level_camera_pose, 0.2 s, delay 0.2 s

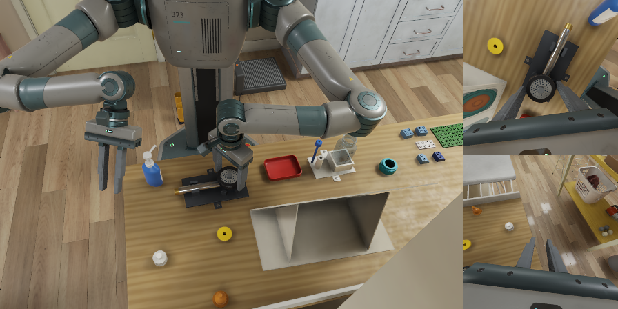R -295 774 473, -13 79 -60, -98 0 22, 29. L 13 878 578, 0 100 0, -71 0 71, 84. Camera 933, 2 80 60, 100 -2 0
R426693368487579440402500522029 L503720395500600500429500571084

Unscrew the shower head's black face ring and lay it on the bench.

L503719395500600500528500596084
